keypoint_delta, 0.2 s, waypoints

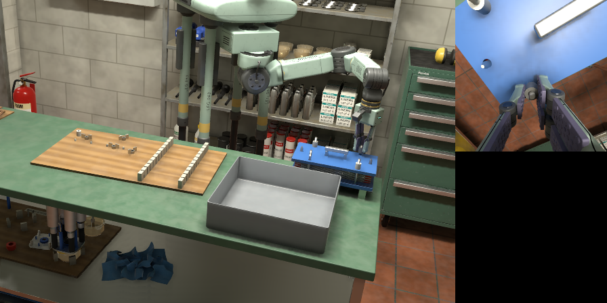R 522 732 1715, 0 100 0, -69 0 72, 15. Base. Camera 870, 3 42 91, 100 -7 0

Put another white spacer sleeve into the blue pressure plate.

R500507501510500489489500511 B500500500
